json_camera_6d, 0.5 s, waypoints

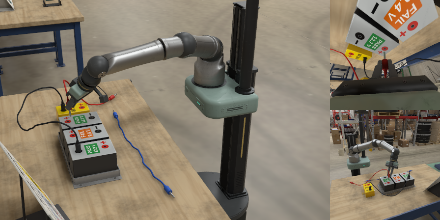R -350 -18 1760, -54 58 61, -44 42 -80, 16. Base. Camera 1824, 0 -89 -46
{"arm": {"position": [-0.350, -0.018, 1.760], "rotation": [0.717, 0.697, -0.032, -0.441, 0.417, -0.795], "gripper": 0.016}, "base": [0.000, 0.000, 0.000]}

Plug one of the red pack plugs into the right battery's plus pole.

{"arm": {"position": [-0.363, -0.008, 1.770], "rotation": [0.691, 0.723, 0.011, -0.426, 0.419, -0.802], "gripper": 0.000}, "base": [0.000, 0.000, 0.000]}
